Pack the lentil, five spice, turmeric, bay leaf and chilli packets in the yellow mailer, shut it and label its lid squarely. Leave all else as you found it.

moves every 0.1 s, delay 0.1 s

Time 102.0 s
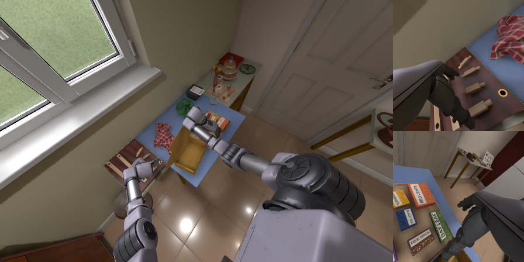C559 R524697368499600502600501492096t515488623i526605624m505606625r484606622l460602603e543642300 L416715309500600500580500440096t515512623i526395624m505394625r484394622l460398603e458622228 E447559

hold
Rm500498500
Rm500481499r501490501l500498501
Rm500456485r504458494l505476507
Rm500444462r505437467l511447495
Ri500499500m500458456r504448447l512439467
Rm500481468r501476456l507460453
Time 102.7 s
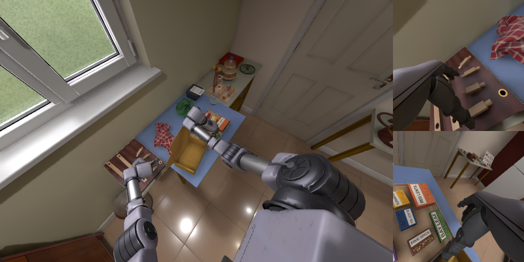C559 R524697368499600502600501492074t515488623i526605625m505548592r489544592l471549599e543642300 L416715309500600500580500440096t515512623i526395624m505394625r484394622l460398603e458622228 E447559

Rr500495478l502488465
Ri500501500m500499493r500499493l499502484
Rm500500495r500500495l500501494
Rl500500496 Lm500502500
Lm500519499r501511501l500502501
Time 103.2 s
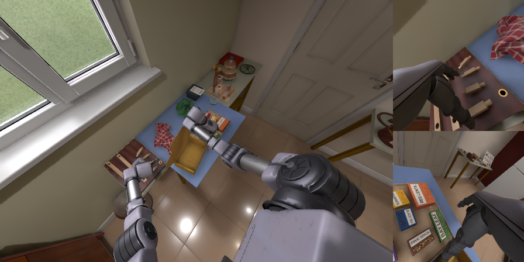C559 R524697368499600502600501492072t515488623i526605624m505544575r489540567l473538560e543642300 L416715309500600500580500440096t515512623i526395624m505394625r484394622l460398603e458622228 E447559

Lm500544485r504542494l505524507
Lm500556462r505563467l511553495
Li500501500m500542456r504552447l512561467
Lm500519468r501524456l507540453
Lr500504478l502512465
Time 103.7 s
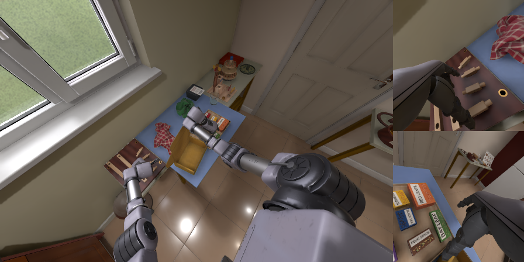C559 R524697368499600502600501492072t515488623i526605625m505544574r489540566l473537559e543642300 L416715309500600500580500440071t515512623i526396625m505456582r489460575l474463577e458622228 E447559

Li500499500m500501493r500501493l499498484
Ri500499500 Li500501501m500500495r500500495l500499494
R499499501500497500500t500503501i500496501 L494499499502497500500t500497501i499508501l500500496
R498497501501492500500t500507501i499493501 L486497497506491501500t500493501i499512501
R496494501502485500500t500510501i499491501 L474494494512484502500t500490501i499512500
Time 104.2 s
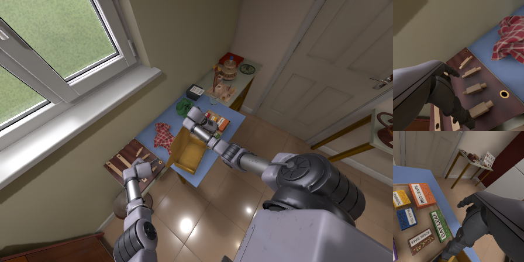C559 R523696368498600502600502500064t515493624i525599626m505544574r489540566l473537559e543643300 L412714308499600506585504447061t515507624i525405626m505456574r489460566l473463560e458624226 E447559

R494491501502478500500t500511500i499490500 L465490490517479503500t500489501i499511500
R493488502502474500500t500510500i499490500 L458485487521476504500t500490500i499510500
R493486502503474499500t500510500i499490500 L458482484523476504500t500489500i500505500
R495486500503474498500i500495500 L462481482524478504500t500493500i500501500
R494485499502474498500t500506500i500496500 L463479480525480504500t500488500i499513499m500500499r500500499l500500499
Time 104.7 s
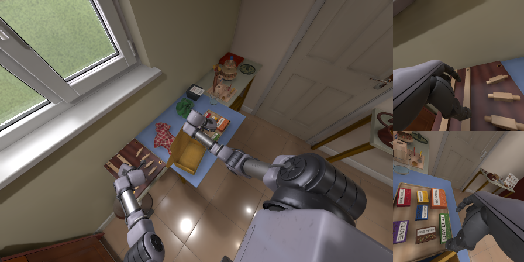C559 R520689369499600506589499545043t515507624i524586626m505544574r489540566l473537559e549647292 L391705302484590541597522491042t515493625i524415626m505456574r489460566l473463559e462635216 E447559

R495485498502474497500t500501500i500499500 L467479479524483503500t499500500i500502500m500500501r500499500l500499500
R495485499502474497500t500513499i499487499m500500498r500500498l500500499 L471480480524485502500t500498500m500500501r500499500
R495485498502474496500t500501500i500499500m500499500r500500499l500501500 L474482480524487501500t500501500r500500501l500500501
R495484499502474496500t500505500i500494500m500500501 L476484481524488500500i500498500
R496484498501474496500t500496500i501504500m500500501r500500501l500500501 L479486483524491499500m500500499r500501500
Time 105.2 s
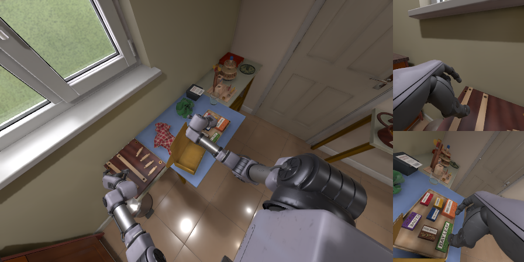C559 R518681368502600509559492580033t515513624i523579626m505543574r489540565l473538559e557650286 L376695293469566569595520524037t515489625i524418626m505456575r489460567l473462560e463641206 E447559

R496485499501474497500t500498500 L482485486525494498500
R495485500502474497500 L484484486525497498500
R495485500502474496500 L485481487526500498500
R494485501502474496500 L488479489527503498500
R493485501502474496500 L491477490528505497500
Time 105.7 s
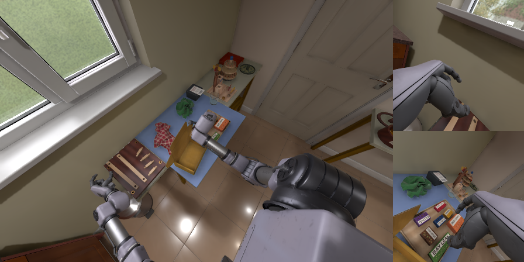C559 R515674368504599512520487597036t515511624i524582625m505543574r489540566l473538560e567650285 L369685288469533589595505531037t515489625i524418626m505456574r489460566l473462560e460644197 E447559

R494488501502478497500 L496480492523506497500
R495490501502483498500 L498484494518506498500
R495492501502486498500 L499487496515506498500e501502496
R495493501501487498500 L500487496513506497500e503502497
R495492501501485498500 L501483495515508495500e499502493
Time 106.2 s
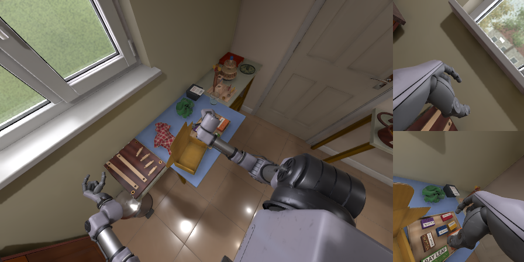C559 R512669369504598517485484598036t515511624i524582625m505543574r489540566l473538560e574648287 L369675285482501598598490518037t515489625i524418626m505456574r489460566l473462560e458645193 E447559

R493488501502479498500 L503478493520511493500e493500487
R491487500503475497500 L504475492523514491500e491500486
R490486501504475496500 L505475493523516489500
R489486500504474496500 L504472493520518488500
R490486500503474496500 L502471495516519488500
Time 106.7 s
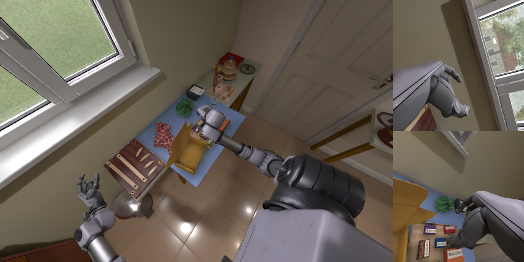C559 R508662370502597524448481583036t515511624i524582625m505543574r489540566l473538560e584643293 L371662282502468595596473489037t515489625i524418626m505456574r489460566l473462560e454644187 E447559

R491486500503474496500 L500470497512520488500
R491488500503474496500 L497470499507521489500
R491488499503474495500 L494469499502521489500
R493489499503474495500 L492470501497520488500
R494490499503474495500 L489471501494519486500
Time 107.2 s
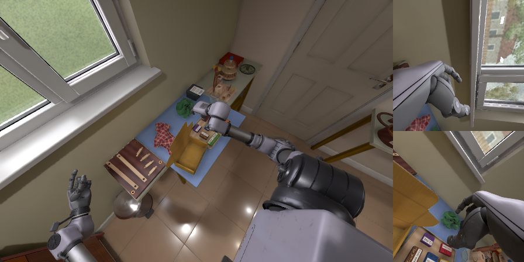C559 R503656369498595530415483549036t515511624i524582625m505543574r489540566l473538560e595631305 L371646280527456586577457454037t515489625i524418626m505456574r489460566l473462560e446640185 E447559

R496491499503475495500 L488473501491516484500
R497493499503475494500 L487472500488514483500
R498494500503475494500 L488472501487511481500
R499494500503474495500 L489471502487510479500
R501495499503474496500 L493472503487509477500
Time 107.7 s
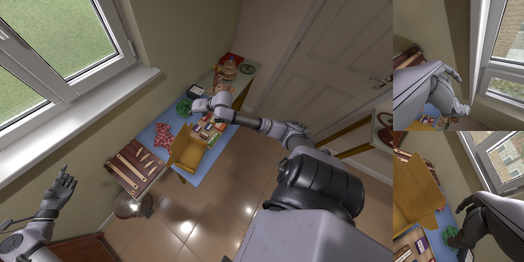C559 R501652369493594534401491505037t515511624i524582625m505543574r489540566l473538560e601615317 L365632281535463586546427450037t515489625i524418626m505456574r489460566l473462560e435630189 E447559

R502497499503474497500 L496471504487507475500
R502497498503474498500 L497470504486506474500
R501497498504477500500 L497469503485505475500
R500497499503481501500 L497468501484504475500
R500499499502488501500 L497467499482502475500
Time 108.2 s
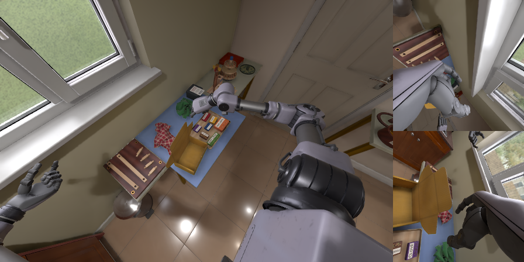C559 R502650368481592535407495464037t515511624i524582625m505543574r489540566l473538560e604600324 L363617282528471591503405469037t515489625i524418626m505456574r489460566l473462560e426618195 E447559

L498464497481501475500
L500461496480501476500
R500500500 L503461494480500478500
L504463494482500481500
L505470494486500485500
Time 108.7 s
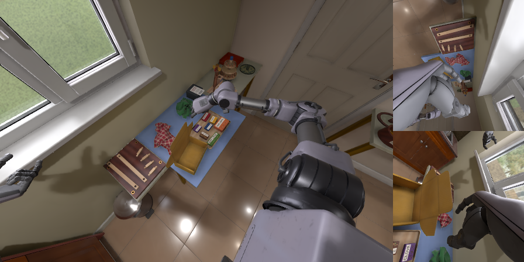C559 R501650368479591535409495459037t515511624i524582625m505543574r489540566l473538560e604599325 L363598280521494598463407502037t515489625i524418626m505456574r489460566l473462560e417599202 E447559

L504480496491500491500
L502491498496500496500
hold
hold
hold
B497496503
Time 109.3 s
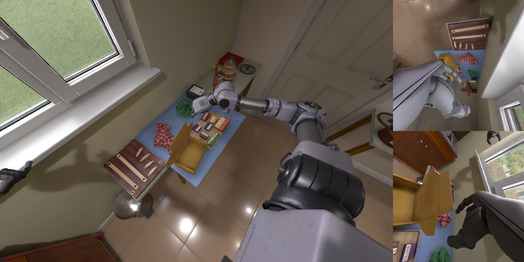C559 R501650368479591535409495459037t515511624i524582625m505543574r489540566l473538560e604599325 L364593279521500598456411510037t515489625i524418626m505456574r489460566l473462560e416593203 E447559

B491490508
B484481515
B478474521
B473467526
B468461531
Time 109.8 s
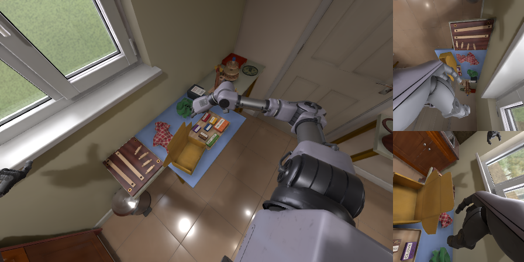C559 R501650368479591535409495459037t515511624i524582625m505543574r489540566l473538560e604600325 L364593279521500598456411510037t515489625i524418626m505456574r489460566l473462560e416593203 E447559

B464455536
B460451539
B457447542
B456445543
B455443545
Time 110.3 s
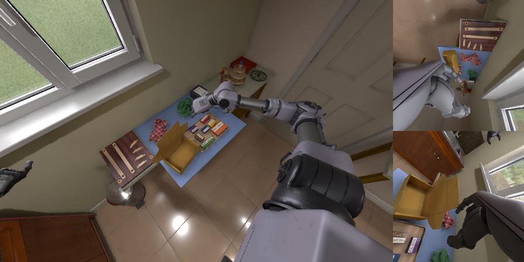C559 R501650368479591535409495459037t515511624i524582625m505543574r489540566l473538560e604600325 L364593279521500598456411509037t515489625i524418626m505456574r489460566l473462560e416593203 E447559

B456444543
B457446542
B459448541
B461452539
B464456535
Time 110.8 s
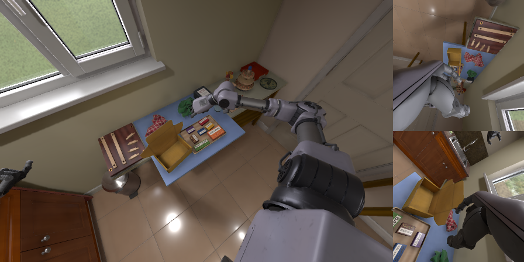C559 R502650368479591535409495459037t515511624i524582625m505543574r489540566l473538560e604600325 L364593279520500598456411509037t515489625i524418626m505456574r489460566l473462560e416593203 E447559

B468461531
B474468526
B479475521
B485482515
L500500500 B491490508
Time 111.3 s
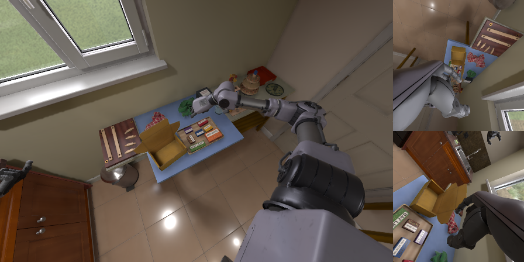C559 R502650368479591535409495459037t515511624i524582625m505543574r489540566l473538560e604599325 L364594279520500598456411509037t515489625i524418626m505456574r489460566l473462560e416593203 E447559

hold
hold
hold
hold
hold
R500501500 L500501500
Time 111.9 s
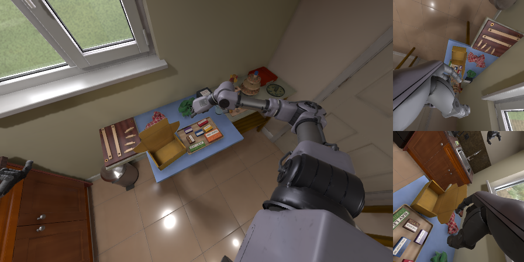C559 R501650368479591535409495459037t515511624i524582625m505543574r489540566l473538560e604599325 L364593279521500598456411509037t515489625i524418626m505456574r489460566l473462560e416594203 E447559

R500504500e500504500 L500504500e500504500
R500509500e500508500 L500509500e500509500
R500513500e500513500 L500514500e500514500
R500517500e500518500 L500518500e500518500
R500522500e499524499 L500522500e500521500
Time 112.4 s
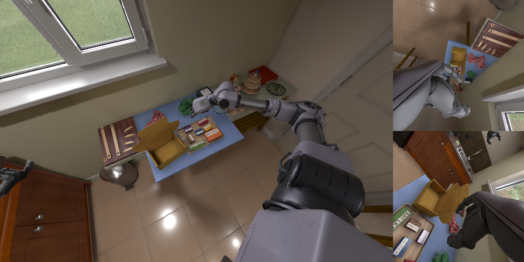C559 R501650368479591535409495459037t515511624i524582625m505543574r489540566l473538560e604600325 L364594279521500598456411509037t515489625i524418626m505456574r489460566l473462560e416594203 E447559

R500527500e498530497 L500527500e501524499
R500524500e499526498 L500523500e500522500
R500523500e500524499 L500523500e500522500
R500522500e500522500 L500521500e500522500
R500521499e500521500 L500521500e500522500
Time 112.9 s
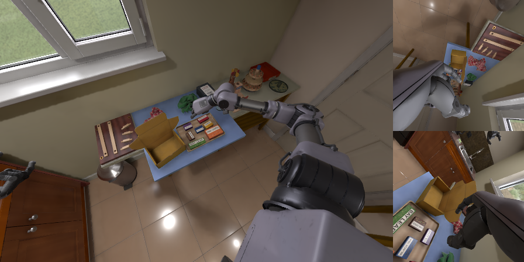C559 R501652368479591535409495459037t515511624i524582625m505543574r489540566l473538560e603602324 L364595279521500598456411509037t515489625i524418626m505456574r489460566l473462560e416595203 E447559

R500519500e501519501 L500519500e500520500
R500521500e500521500 L500520500e500521500
R500521500e500520500 L500520500e500521500
R500522500e500522500 L500522500e500522500
R500520500e500520501 L500521500e500521500
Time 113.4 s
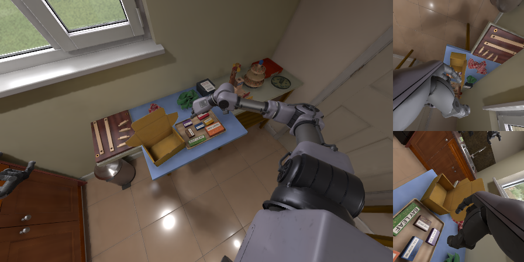C559 R501652368479591535409495459037t515511624i524582625m505543574r489540566l473538560e603602324 L364595279521500598456411509037t515489625i524418626m505456574r489460566l473462560e416594203 E447559

R500522500e500522500 L500523500e500522500
R500521499e500520500 L500521500e500521500
R500522500e500522500 L500522500e500522500
R500522500e500522500 L500522500e500522500
R500521500e500521501 L500520500e500521500
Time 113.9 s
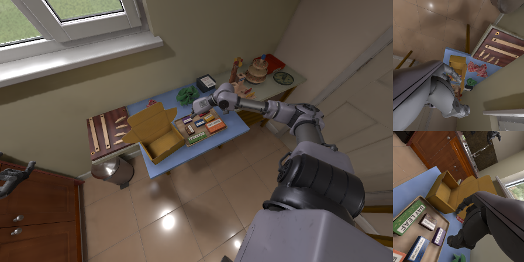C559 R501652368479591535409495459037t515511624i524582625m505543574r489540566l473538560e603602324 L364595279521500598456411509037t515489625i524418626m505456574r489460566l473462560e416595203 E447559

R500521500e500522500 L500521500e500521500
R500521500e500522500 L500521500e500521500
R500521500e500521500 L500521500e500521500
R500520500e500520501 L500520500e500521500
R500520500e500520500 L500521500e500521500
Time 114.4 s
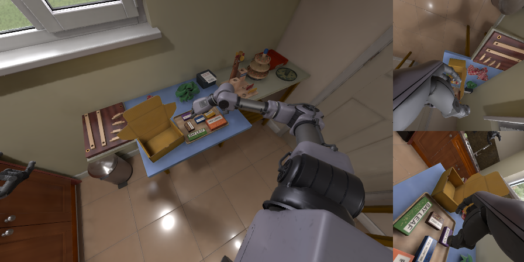C559 R501652368479591535409495459037t515511624i524582625m505543574r489540566l473538560e603602324 L364595279521500598456411509037t515489625i524418626m505456574r489460566l473462560e416594203 E447559

R500521500e500521500 L500521500e500521500
R500521500e500521500 L500521500e500521500
R500518500e501517502 L500518500e499519500
R500514500e502511504 L500514500e499518500
R500510500e501507503 L500509500e499512500
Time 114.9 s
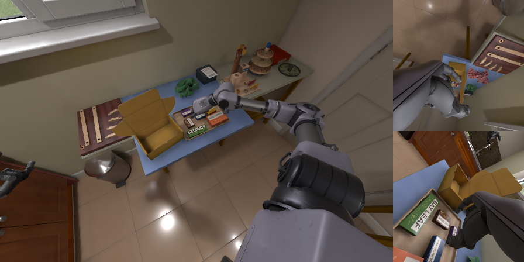C559 R501651368479591535409495459037t515511624i524582625m505543574r489540566l473538560e604600325 L364594279521500598456411509037t515489625i524418626m505456574r489460566l473462560e416594203 E447559

L500505500
hold
hold
hold
hold
E501500
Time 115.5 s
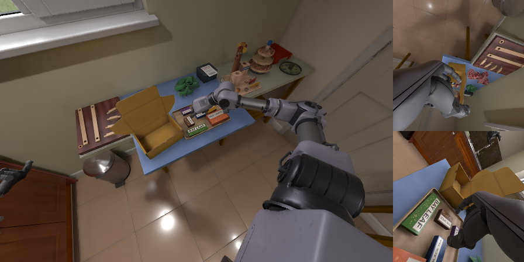C559 R501650368479591535409495459037t515511624i524582625m505543574r489540566l473538560e604599325 L364593279521500598456411509037t515489625i524418626m505456574r489460566l473462560e416594203 E447559

E514497
E537493
E560488
E568487
E553490
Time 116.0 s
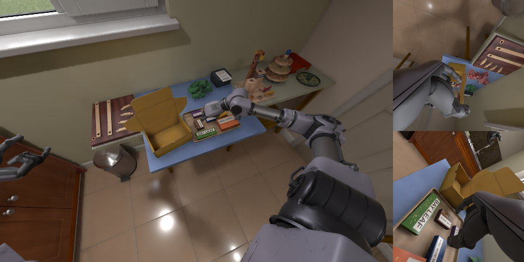C557 R527651365486591538403495477037t515511624i524582625m505543574r489540566l473538560e619600303 L375594303539500592458411518037t515489625i524418626m505456574r489460566l473462560e412594219 E458557

hold
hold
hold
hold
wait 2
R495505503
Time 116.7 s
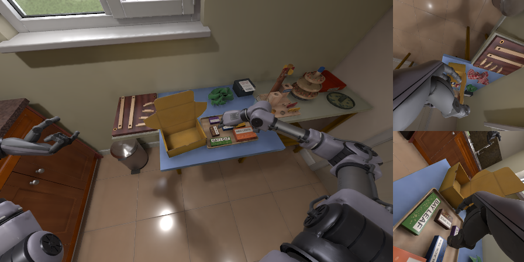C556 R541651361490591539401495488037t515511624i524582625m505543574r489540566l473538560e626600290 L384594316548500588460411522037t515489625i524418626m505456574r489460566l473462560e411595228 E464556

R488510506
R478517509
R472520511
R474518510500499500500
R482513507
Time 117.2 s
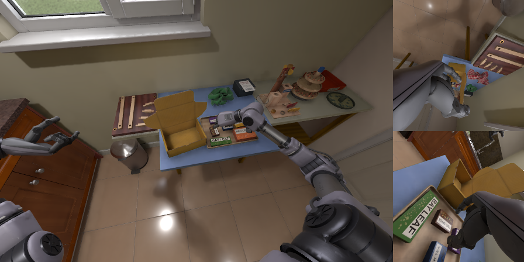C556 R532658365490591539401494488037t515511624i524582625m505543574r489540566l473538560e606627287 L384594316548500588460411522037t515489625i524418626m505456574r489460566l473462560e412595228 E464556

R492507504
hold
hold
hold
R500506500
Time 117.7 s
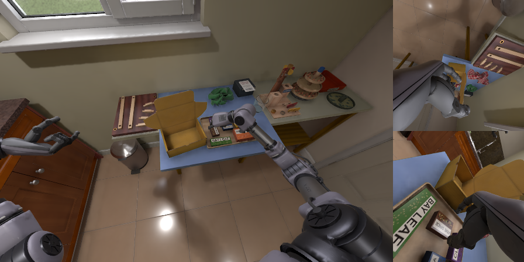C556 R529661366490591539401494487037t515511624i524582625m505543574r489540566l473538560e602630287 L384595316548500588460411522037t515489625i524418626m505456574r489460566l473462560e411595228 E464556

R500513500
R500517500
R501517500
R501516500
R500513500
